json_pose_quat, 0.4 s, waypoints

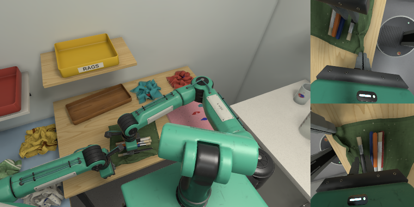R 430 67 37, 1 2 -100, 99 -13 1, 19. L 380 172 34, 17 -24 -96, -98 0 -18, 2. Base. Camera -68 157 921, 61 -27 -74, -39 -92 1
{"right": {"position": [0.430, 0.067, 0.037], "rotation": [0.005, -0.753, -0.658, -0.013], "gripper": 0.019}, "left": {"position": [0.380, 0.172, 0.034], "rotation": [0.022, 0.690, -0.708, 0.148], "gripper": 0.002}, "base": [0.000, 0.000, 0.000]}

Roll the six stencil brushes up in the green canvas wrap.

{"right": {"position": [0.430, 0.067, 0.033]}, "left": {"gripper": 0.003}}
